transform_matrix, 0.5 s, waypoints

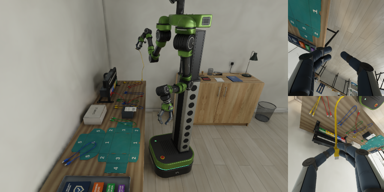R 245 -701 1313, 46 21 -86, -41 91 0, 6, tips 0 -11 145, 12 11 146, -12 13 147. L 281 427 991, 33 35 -88, -94 6 -33, 22, tips 0 20 146, 12 -19 147, -12 -19 147. Base. Camera 637 1315 1706, -20 -86 -46, -97 23 -1
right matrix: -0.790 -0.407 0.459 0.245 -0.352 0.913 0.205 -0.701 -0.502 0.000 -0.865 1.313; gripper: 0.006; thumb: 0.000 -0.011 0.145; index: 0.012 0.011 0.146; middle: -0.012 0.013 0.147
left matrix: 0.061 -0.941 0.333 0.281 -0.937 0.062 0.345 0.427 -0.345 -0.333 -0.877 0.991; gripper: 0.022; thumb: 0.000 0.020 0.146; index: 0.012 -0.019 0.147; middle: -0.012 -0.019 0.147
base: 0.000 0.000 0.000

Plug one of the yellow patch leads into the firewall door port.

right matrix: -0.790 -0.407 0.458 0.245 -0.352 0.913 0.205 -0.701 -0.502 0.001 -0.865 1.312; gripper: 0.000; thumb: 0.000 0.003 0.139; index: 0.012 0.000 0.142; middle: -0.012 0.000 0.142
left matrix: 0.061 -0.941 0.333 0.281 -0.937 0.061 0.344 0.427 -0.344 -0.333 -0.878 0.991
